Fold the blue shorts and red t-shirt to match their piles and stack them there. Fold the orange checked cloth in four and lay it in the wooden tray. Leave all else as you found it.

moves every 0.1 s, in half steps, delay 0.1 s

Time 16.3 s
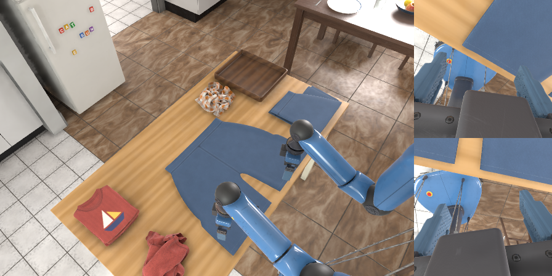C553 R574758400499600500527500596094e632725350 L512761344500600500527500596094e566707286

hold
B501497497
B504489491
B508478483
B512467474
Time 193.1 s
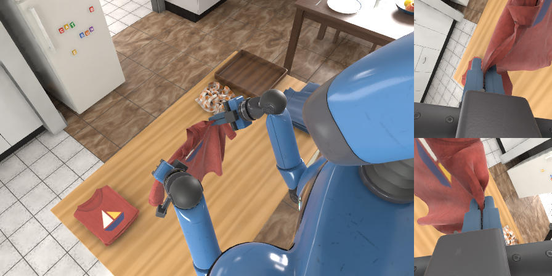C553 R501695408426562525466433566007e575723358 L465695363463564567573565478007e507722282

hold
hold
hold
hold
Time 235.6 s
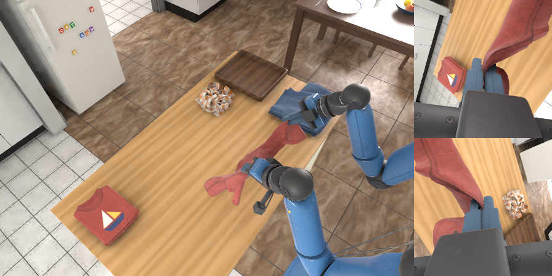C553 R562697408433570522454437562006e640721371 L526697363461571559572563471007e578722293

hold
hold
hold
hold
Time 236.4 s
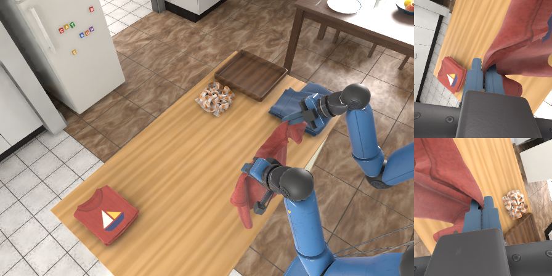C553 R562697408433570522454437562006e640721371 L526697363461571559572563471007e578722293

hold
hold
hold
hold
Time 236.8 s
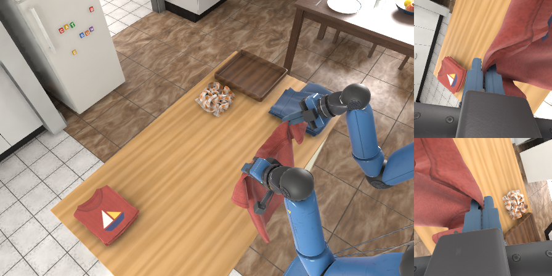C553 R562697408433570522454437562006e640721371 L526697363461571559572563471007e578722293

hold
hold
hold
hold
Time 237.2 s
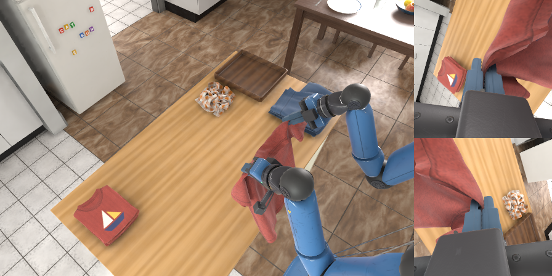C553 R562697408433570522454437562006e640721371 L526697363461571559572563471007e578722293

hold
hold
hold
hold
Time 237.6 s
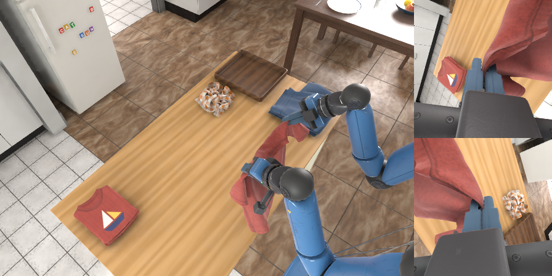C553 R562697408433570522454437562006e640721371 L526697363461571559572563471007e578722293

hold
hold
hold
hold
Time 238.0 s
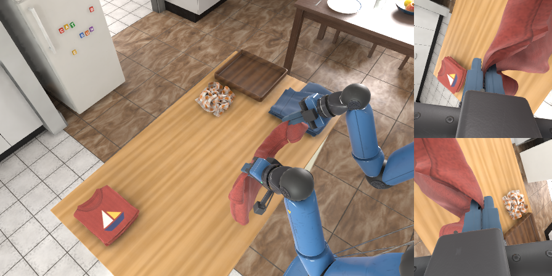C553 R562697408433570522454437562006e640721371 L526697363461571559572563471007e578722293

hold
hold
hold
hold
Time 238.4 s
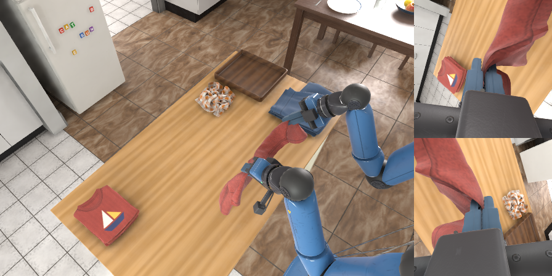C553 R562697408433570522454437562006e640721371 L526697363461571559572563471007e578722293

hold
hold
hold
hold
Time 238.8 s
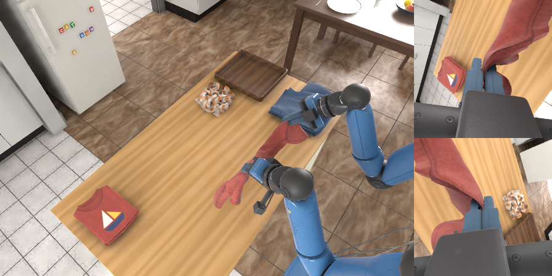C553 R562697408433570522454437562006e640721371 L526697363461571559572563471007e578722293

hold
hold
hold
hold
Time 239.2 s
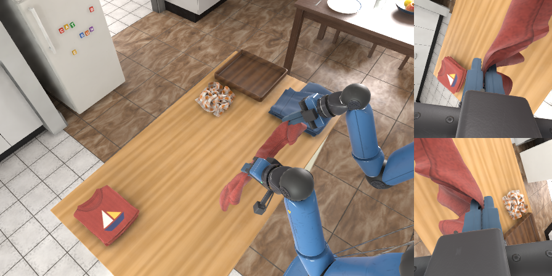C553 R562697408433570522454437562006e640721371 L526697363461571559572563471007e578722293

hold
hold
hold
hold
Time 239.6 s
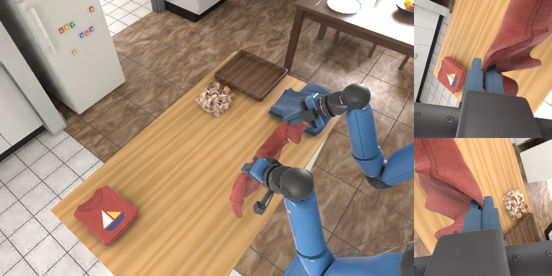C553 R562697408433570522454437562006e640721371 L526697363461571559572563471007e578722293

hold
hold
hold
hold
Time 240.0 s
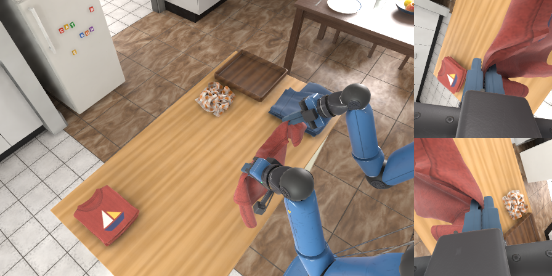C553 R562697408433570522454437562006e640721371 L526697363461571559572563471007e578722293

hold
hold
hold
hold
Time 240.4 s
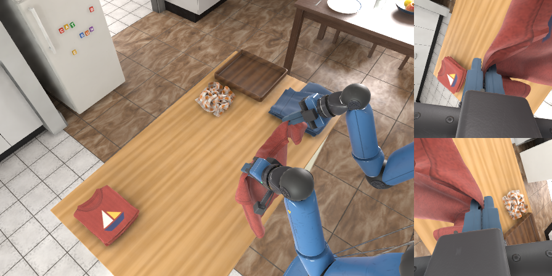C553 R562697408433570522454437562006e640721371 L526697363461571559572563471007e578722293

hold
hold
hold
hold
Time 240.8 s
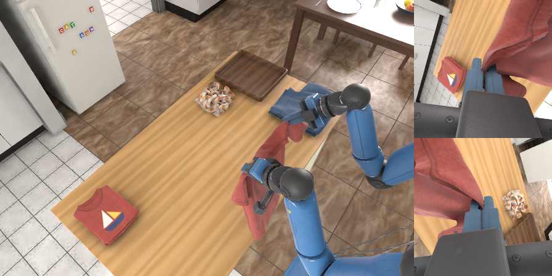C553 R562697408433570522454437562006e640721371 L526697363461571559572563471007e578722293

hold
hold
hold
hold
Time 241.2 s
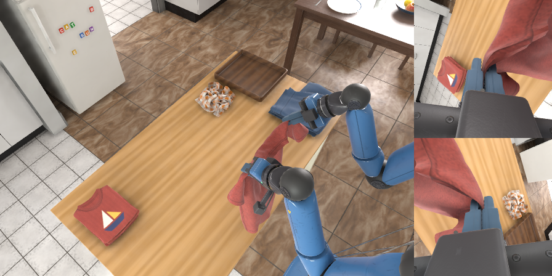C553 R562697408433570522454437562006e640721371 L526697363461571559572563471007e578722293

hold
hold
hold
hold
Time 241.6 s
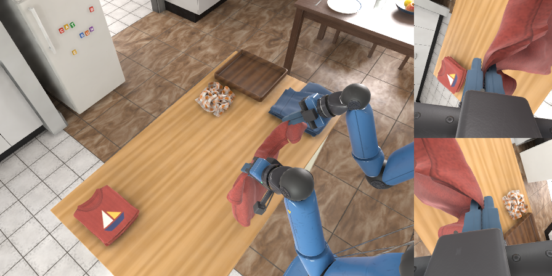C553 R562697408433570522454437562006e640721371 L526697363461571559572563471007e578722293

hold
hold
hold
R500502500502502502500 L500502500504500503500
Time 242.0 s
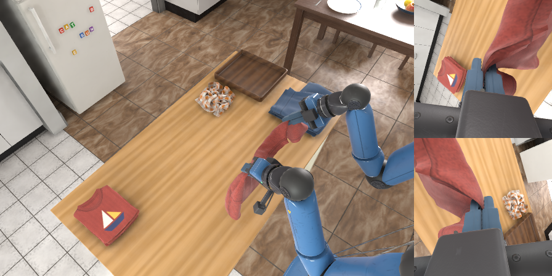C553 R562697408433570522454437562006e640721371 L526697363461571559572563471007e578722293

R502504500505504507500 L500504498505498507500
R502508498508506511500 L502508498509496509500
R502510498510506514500 L504510499512496512500
R504510499510506516500 L502510498512496514500
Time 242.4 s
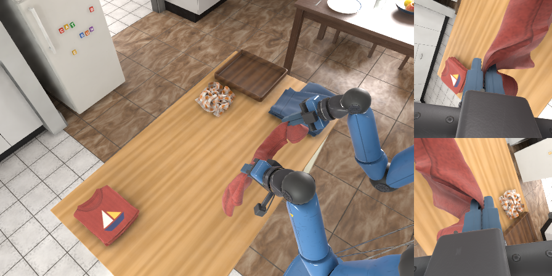C553 R562698409430567526459433561006e645723368 L526698363458567561570567475007e581723289

R504510499508508515500 L502508498510496514500
R502510498508508513500 L502510498510496512500
R502508498508506513500 L502510498510496512500
R504508499508506511500 L500508498510496512500
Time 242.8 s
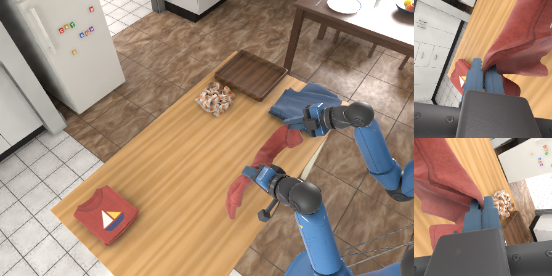C553 R563701408425557534470425559006e655725361 L527701362450557565563576483007e589725279

R504506499508506511500 L502506498511496510500
R505506497508506511500 L503506496509496509500
R505506497507504511500 L505506497509496509500
R507504497507504509500 L505504497509496507500
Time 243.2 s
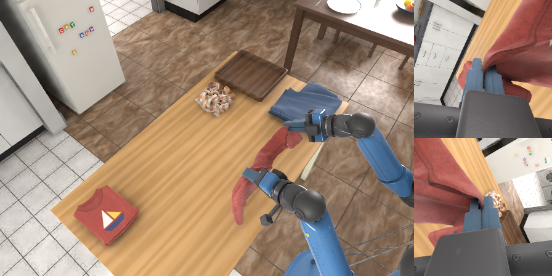C553 R563702408422548541479419555006e665725356 L527702362443548567557581491007e595725271

R507502497507504509500 L505502497509496507500
R509502493507504509500 L507504495507496507500
R511504492505504509500 L509504491507498507500
R514502490505504509500 L514502490507498505500
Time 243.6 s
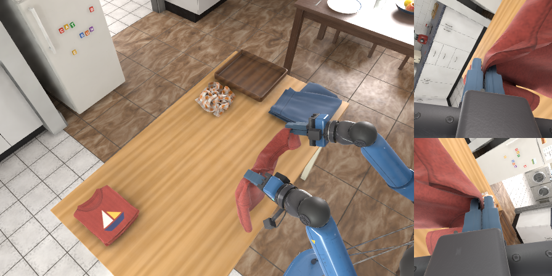C553 R565703407421540546487415551006e672724353 L528703361439540568553585498007e599724264

R516502486505504509500 L516502488507496505500
R518502484505502507500 L518502486507496507500
R520502485505502507500 L520500485507496507500
R522500485503504507500 L521500483505498505500
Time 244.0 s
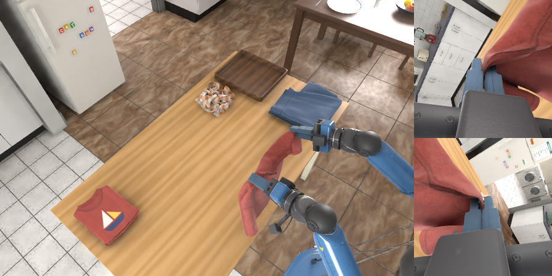C553 R568704404419534549493413548006e681722350 L532704358436533569549587504007e603722256

R523500483503502507500 L521500481505498505500
R523500481503502507500 L523502481505498505500
R523500481503502507500 L523502483505498505500
R518500484501502506500 L518500484504498503500
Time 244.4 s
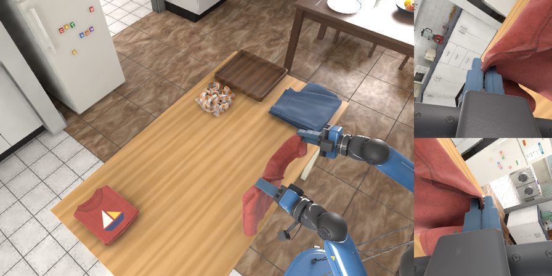C553 R573704400419528551498411546006e691719349 L537704354433528569546589508007e605720246

R514502490 L514500488
R507502495
hold
hold
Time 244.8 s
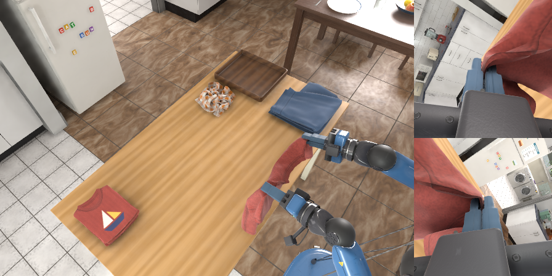C553 R577704397419526552501411546006e697717349 L540704352432526569545589510007e605718241

hold
hold
L502498498
hold
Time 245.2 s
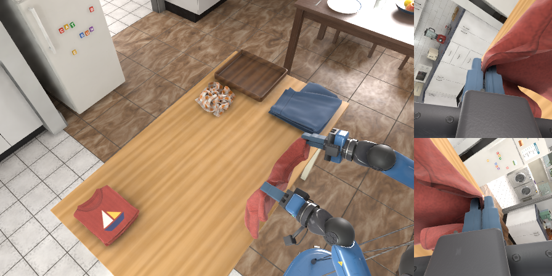C553 R576704397419526552501411546006e697717349 L539704352432526569545589510007e605718241

hold
hold
hold
hold
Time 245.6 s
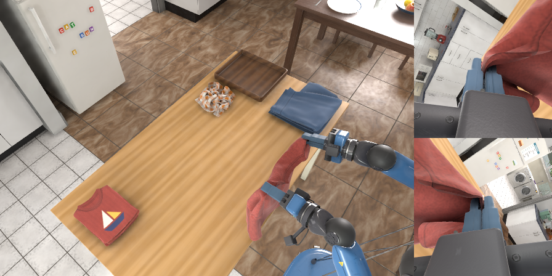C553 R577704397419526552501411546006e697717349 L540704352432526569545589510007e605718241

hold
hold
hold
hold
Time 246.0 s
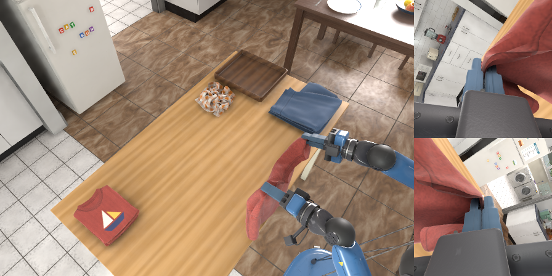C553 R576704397419526552501411546006e697717349 L540704352432526569545589510007e605718241

hold
hold
hold
hold
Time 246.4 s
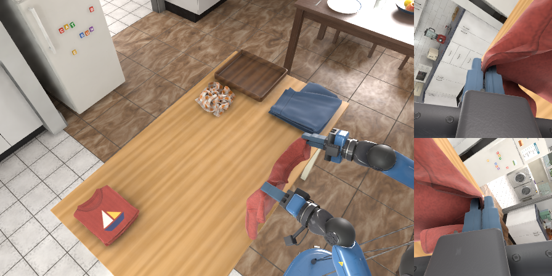C553 R576704397419526552501411546006e697717349 L540704352432526569545589510007e605718241

hold
hold
hold
hold
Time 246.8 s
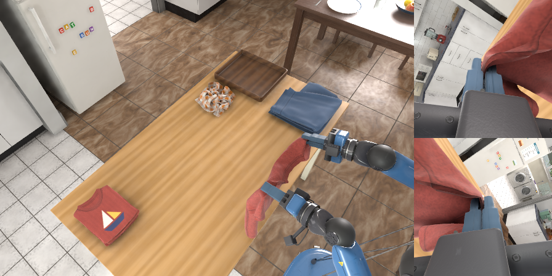C553 R577704397419526552501411546006e697717349 L540704352432526569545589510007e605718241

hold
hold
hold
hold
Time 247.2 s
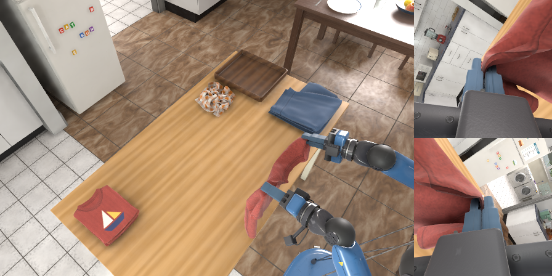C553 R576704397419526552501411546006e697717349 L540704352432526569545589510007e605718241

hold
hold
hold
hold
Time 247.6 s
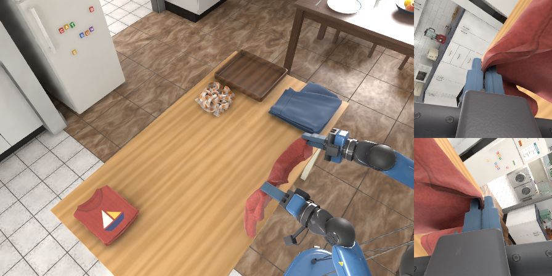C553 R577704397419526552501411546006e697717349 L540704352432526569545589510007e605718241

hold
hold
hold
hold
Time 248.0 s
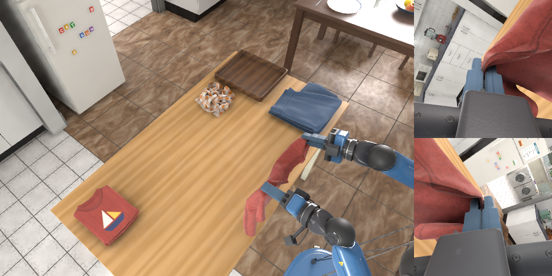C553 R576704397419526552501411546006e697717349 L540704352432526569545589510007e605718241

hold
hold
hold
hold
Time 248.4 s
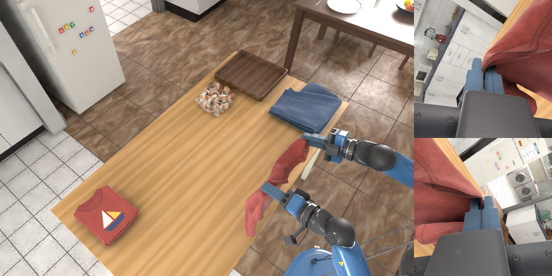C553 R576704397419526552501411546006e697717349 L540704352432526569545589510007e605718241

hold
hold
hold
hold
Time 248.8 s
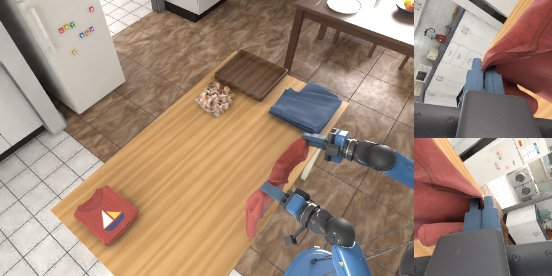C553 R576704397419526552501411546006e697717349 L540704352432526569545589510007e605718241

hold
hold
hold
hold
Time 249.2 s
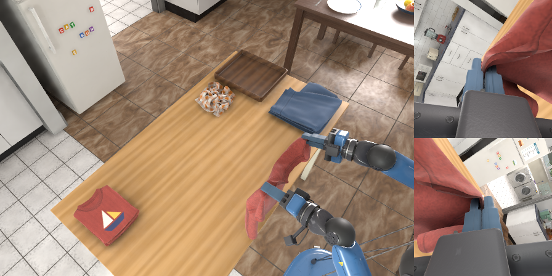C553 R577704397419526552501411546006e697717349 L540704352432526569545589510007e605718241

hold
hold
hold
hold
